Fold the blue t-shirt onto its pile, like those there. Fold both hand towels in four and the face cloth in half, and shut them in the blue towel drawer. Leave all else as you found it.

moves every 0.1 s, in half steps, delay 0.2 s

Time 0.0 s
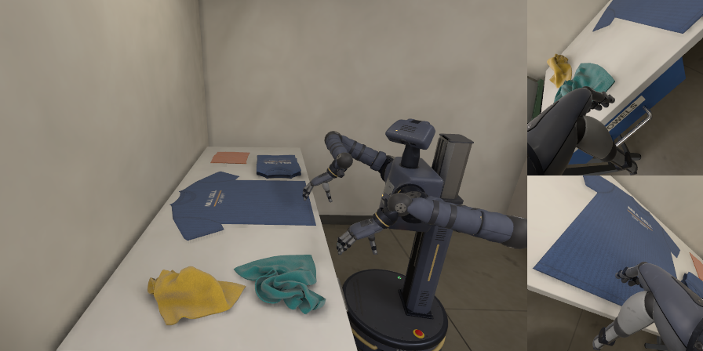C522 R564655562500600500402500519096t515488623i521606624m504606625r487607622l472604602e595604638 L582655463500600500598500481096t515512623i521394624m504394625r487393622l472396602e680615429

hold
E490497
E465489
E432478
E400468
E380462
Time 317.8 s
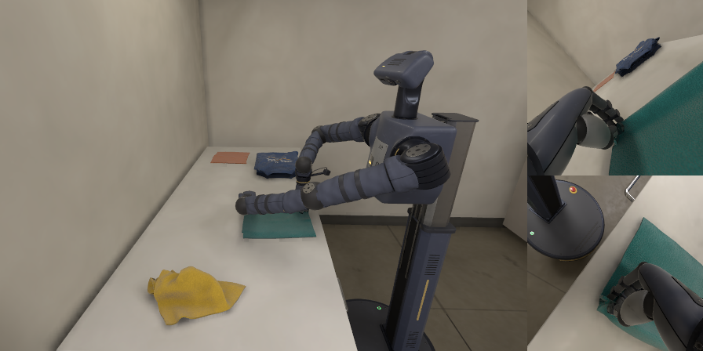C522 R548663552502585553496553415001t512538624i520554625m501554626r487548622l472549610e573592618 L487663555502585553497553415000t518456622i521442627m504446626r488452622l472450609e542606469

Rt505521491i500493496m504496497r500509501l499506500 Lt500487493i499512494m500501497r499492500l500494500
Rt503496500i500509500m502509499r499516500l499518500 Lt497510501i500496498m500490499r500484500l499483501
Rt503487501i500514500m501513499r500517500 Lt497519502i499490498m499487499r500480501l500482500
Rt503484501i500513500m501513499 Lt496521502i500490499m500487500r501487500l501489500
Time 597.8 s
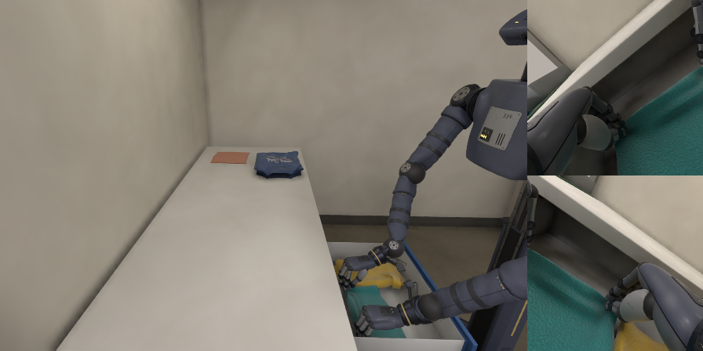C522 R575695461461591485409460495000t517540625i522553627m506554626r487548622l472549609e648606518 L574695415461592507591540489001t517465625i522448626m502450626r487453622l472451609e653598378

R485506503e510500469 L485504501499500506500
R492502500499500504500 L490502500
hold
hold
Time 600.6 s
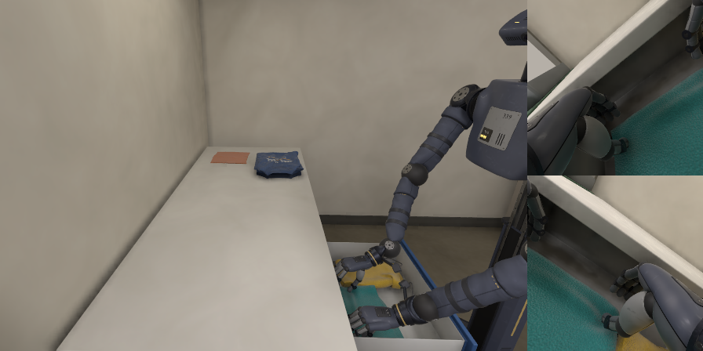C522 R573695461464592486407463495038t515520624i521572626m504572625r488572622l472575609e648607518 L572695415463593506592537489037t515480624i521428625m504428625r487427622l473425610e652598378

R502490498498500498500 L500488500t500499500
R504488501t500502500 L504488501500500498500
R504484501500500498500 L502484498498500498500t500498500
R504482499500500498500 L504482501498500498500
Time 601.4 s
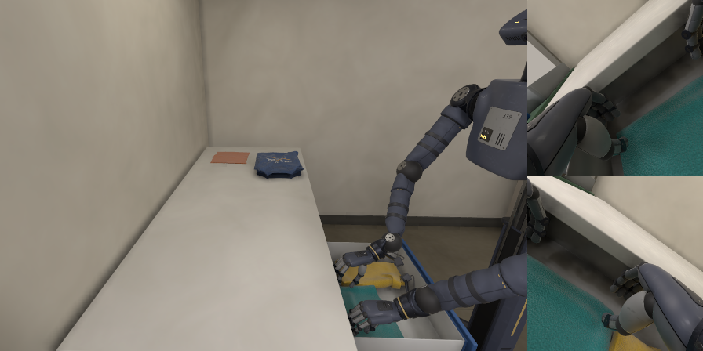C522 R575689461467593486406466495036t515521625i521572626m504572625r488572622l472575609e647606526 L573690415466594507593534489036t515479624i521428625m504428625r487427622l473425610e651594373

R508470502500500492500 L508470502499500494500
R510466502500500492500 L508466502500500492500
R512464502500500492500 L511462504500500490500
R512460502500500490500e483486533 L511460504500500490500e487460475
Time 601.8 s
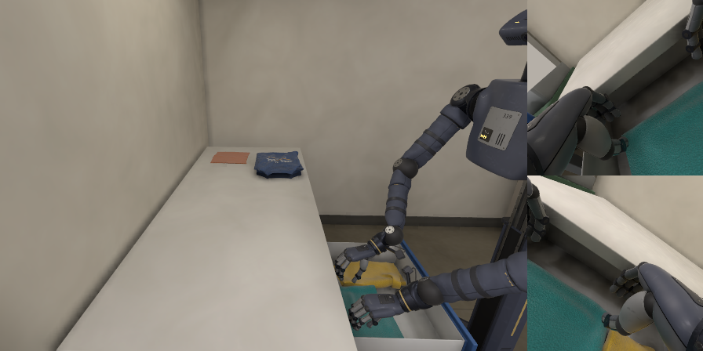C522 R577683461472595486404471495036t515521625i521572626m504572625r488572622l472575609e645605533 L575683415471596506595529489036t515479624i521428625m504428625r487427621l473425610e650587367

R511458504498500489500e481482533 L510458502500500490500e484458477
R509458506500500490500 L509458504500500490500e488458479
R508458510500500488500 L509456506500500490500
R509454516502500488500 L509454506498500487500
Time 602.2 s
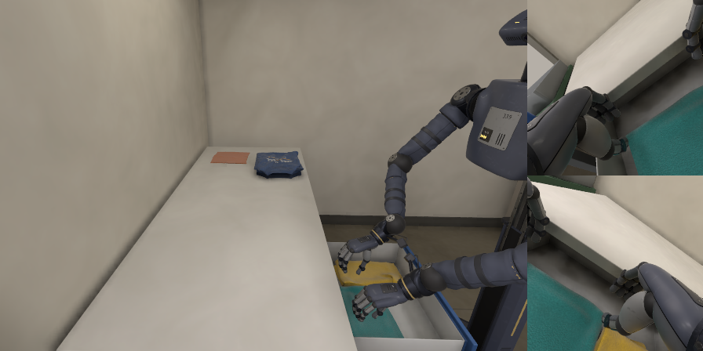C522 R580674462479597485403478495036t515521625i521572626m504572625r488572622l472575609e642602540 L578674416478597506597522490036t515479624i521428625m504428625r487427621l473425610e648579362

R509452526504502489500 L507452505498498487500
R507452538506504489500 L507452507498498489500
R507452546506506489500 L508452510498498489500
R508452551506506489500e487472546 L506452509498496489500e483460495
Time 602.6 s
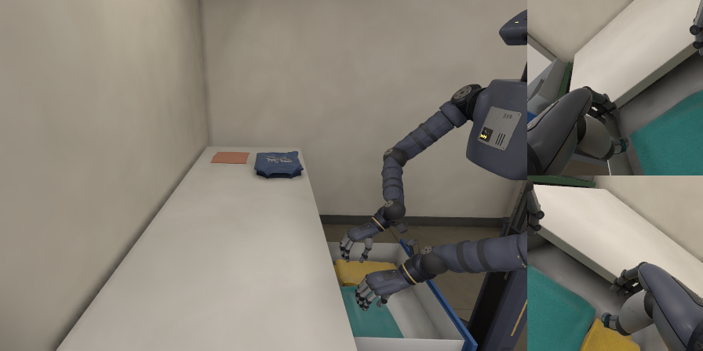C522 R582664468487598488401486497036t515521625i521572626m504572625r488572622l472575609e639598548 L580664417487599504599514490036t515479624i521428625m504428625r487427621l473425610e646570359

R508452553508506489500 L506454509496496489500
R508454554508504489500 L504454511496496491500
R508458553508504489500 L504456511498496491500
R506460550508506491500 L506460509498496491500
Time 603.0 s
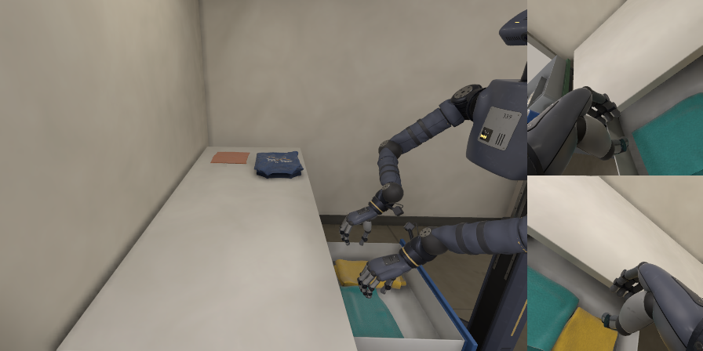C522 R584654479494600494400494500036t515521625i521572626m504572625r488572622l472575609e637592558 L581654419494600502600506493036t515479624i521428625m504428625r487427621l473425610e643563358

R505464546507506493500 L505464507498496491500
R502468539507504493500e493474527 L503468507498498491500
R502480523 L501480504
hold
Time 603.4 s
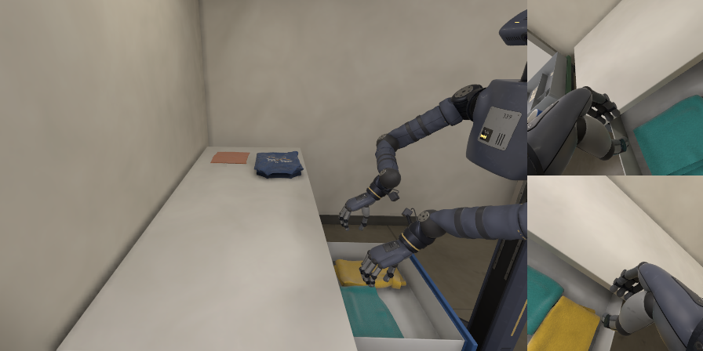C522 R585646489499600499400499504036t515521625i521572626m504572625r488572622l472575609e637587565 L583646420500600500600500496036t515479624i521428625m504428625r487427621l473425610e641558357

hold
hold
hold
R500478500 L500476500
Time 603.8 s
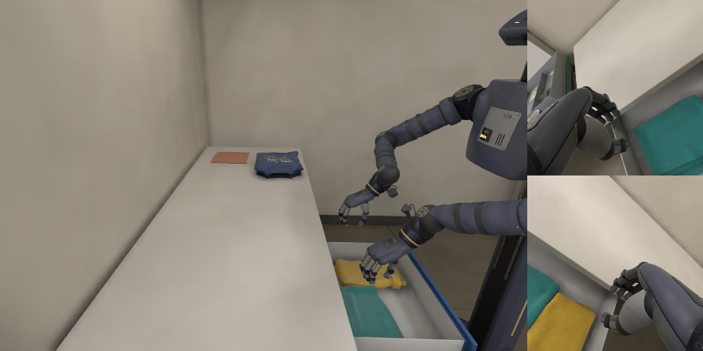C522 R585645490500600500400500504036t515521625i521572626m504572625r488572622l472575609e636587566 L583645421500600500600500495036t515479624i521428625m504428625r487427621l473425610e641557357

R500454502 L500452502e502472492
R500434502 L500434500e504464489
R502428500 L502430500e507462487
R500432500 L500434500
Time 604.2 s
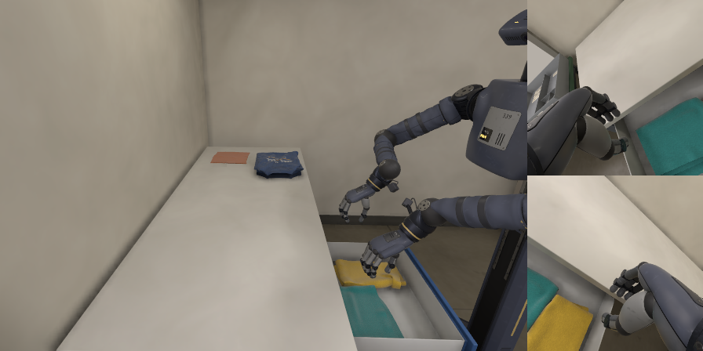C522 R585636491500600500400500504036t515521625i521572626m504572625r488572622l472575609e635584567 L583637421500600500600500495036t515479624i521428625m504428625r487427621l473425610e642552355

R500446500 L500444502
R500470500 L500468500
hold
R500498500
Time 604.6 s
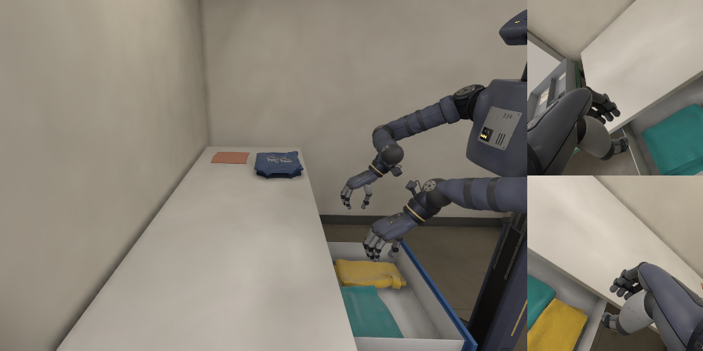C522 R585625491500600500400500504036t515521625i521572626m504572625r488572622l472575609e633580568 L583625421500600500600500495036t515479624i521428625m504428625r487427621l473425610e643547353

hold
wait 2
B500500498
B500500493
B500500486
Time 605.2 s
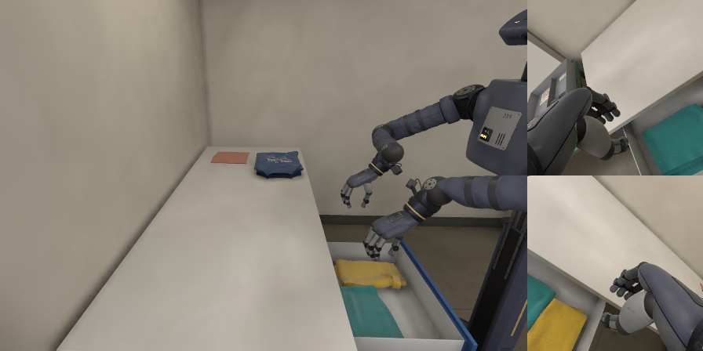C522 R585625491500600500400500504036t515521625i521572626m504572625r488572622l472575609e633580568 L583625421500600500600500495036t515479624i521428625m504428625r487427621l473425610e643547353

B500500478
L499498504 B500500470
B500500462
B500500456
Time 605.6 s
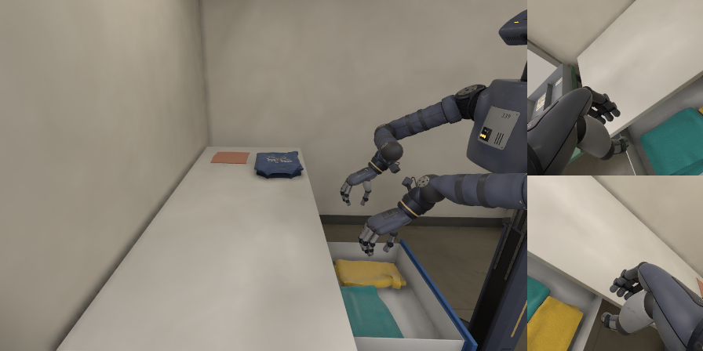C522 R586625498500600500401500510036t515521625i521572626m504572625r488572622l472575609e638580573 L580625429501600500599499489036t515479624i521428625m504428625r487427621l473425610e636547358

R500500502 B500500450
R502500502 B500500444
L500500502 B500500438
R502500502 B500500433
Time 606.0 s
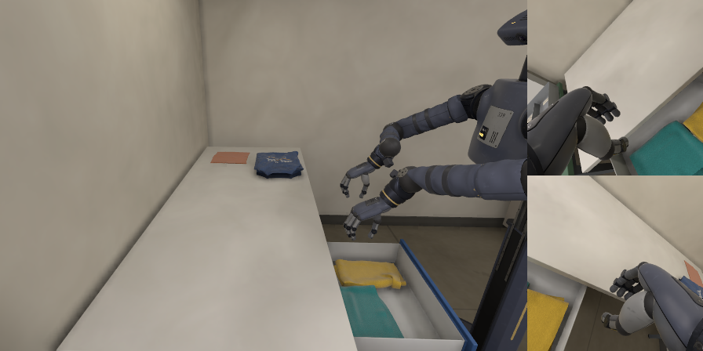C522 R591625516500600500403500525036t515521625i521572626m504572625r488572622l472575609e654580582 L574625449500600500597499475036t515479624i521428625m504428625r487427621l473425610e619547370

R500500502 B500500429
R500500502 B500500425
B500500421
B500500419
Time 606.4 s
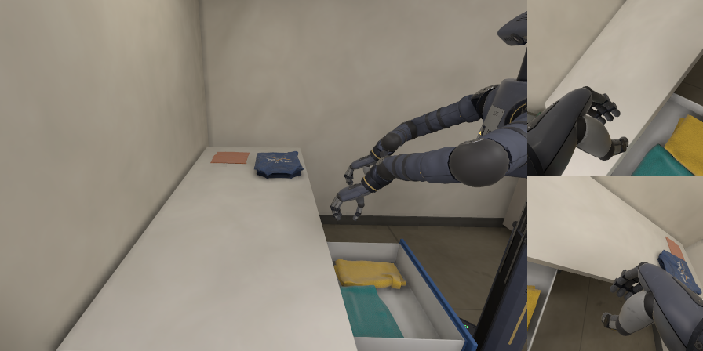C522 R603625541500600500410500544036t515521625i521572626m504572625r488572622l472575609e678580592 L572625478500600500589499455036t515479624i521428625m504428625r487427621l473425610e599547392

B500500417
B500500416
B500500415
B500500415
